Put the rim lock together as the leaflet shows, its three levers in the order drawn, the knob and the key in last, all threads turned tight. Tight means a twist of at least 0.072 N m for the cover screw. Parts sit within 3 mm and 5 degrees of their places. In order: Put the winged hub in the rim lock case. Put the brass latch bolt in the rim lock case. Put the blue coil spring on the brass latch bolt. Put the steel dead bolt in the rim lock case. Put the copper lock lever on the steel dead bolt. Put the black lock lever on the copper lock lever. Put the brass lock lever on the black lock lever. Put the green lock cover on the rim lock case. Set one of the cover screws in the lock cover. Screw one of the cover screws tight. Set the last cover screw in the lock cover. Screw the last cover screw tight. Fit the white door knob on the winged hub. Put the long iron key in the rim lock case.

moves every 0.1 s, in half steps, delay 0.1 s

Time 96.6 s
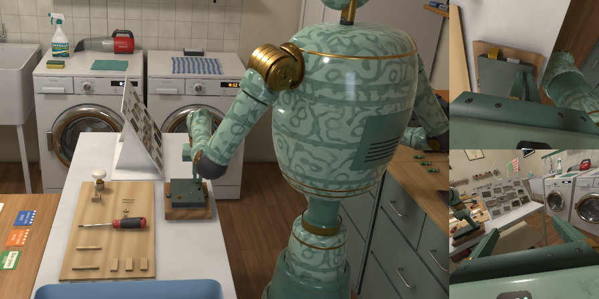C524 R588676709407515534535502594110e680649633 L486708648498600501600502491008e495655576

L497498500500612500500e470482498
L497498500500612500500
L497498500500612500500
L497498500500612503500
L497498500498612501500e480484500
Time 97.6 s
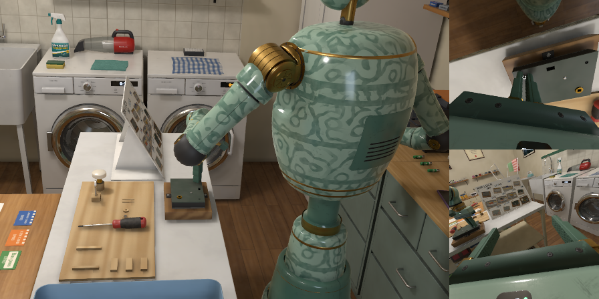C524 R588676710407515534535502594110e679649633 L486708649499600501447500415008e482646577

L498496497500612500500
L498496497500604500500
L496496498498566501500
L496496498498526501500
hold
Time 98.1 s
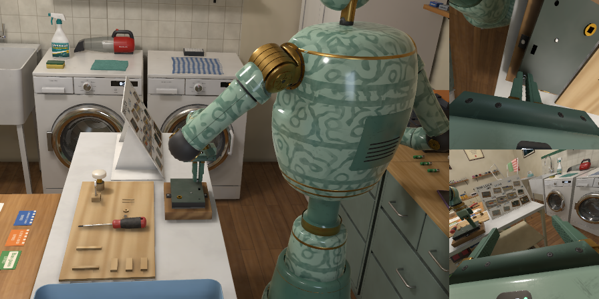C524 R588676710407515534535502594110e680649633 L487708649499600501402499480008e480644577

hold
L495496496500498503508
hold
L499498498500490500500
L501500502500454500500
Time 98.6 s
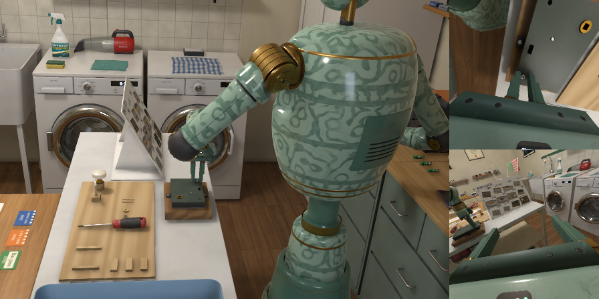C524 R588676709407515534535502594110e680649633 L486708648498600501402499480016e479643577

L503500500500414500500
L503500500500392500500e518516497
L503500500500388500500
L500500500501388502500
L500498500501390502500e520516497
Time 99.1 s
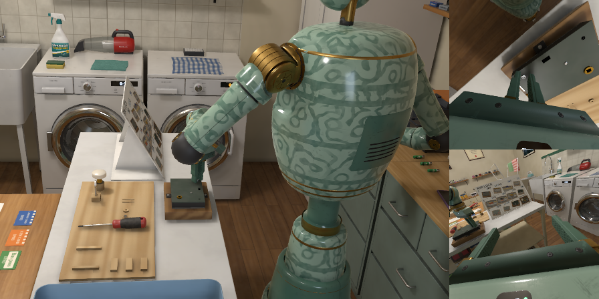C524 R588676709407515534535502594110e680649633 L486708649499600501448500414016e483647576

L503498500503388500500
L502500499500388500500
L502500499500390500500
L502500499500390500500e526518500
L501500502500388500500
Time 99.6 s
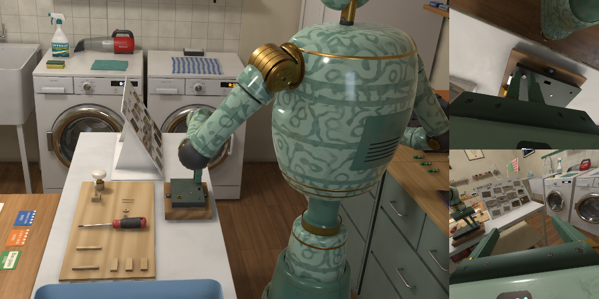C524 R588676710407515534535502594110e680649633 L486708648498600501546501411016e489651576

L500500500500388500500
L500500500501388502500e530520502
L500500500501390502500
L502500499500390500500
L502498499500388500500e539520508
